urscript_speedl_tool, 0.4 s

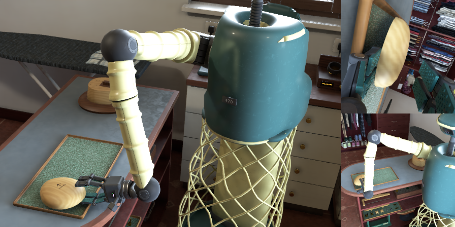R -247 1057 1282, -95 22 20, -22 -98 4, 61. Base. Camera 1917, 3 50 87, 100 -5 0

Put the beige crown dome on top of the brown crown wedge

speedl(in_tool([-0.005, 0.028, 0.121, 0.00, -0.04, 0.03]), a=5)
rq_move(116)
set_base([0.000, 0.000, 0.000])
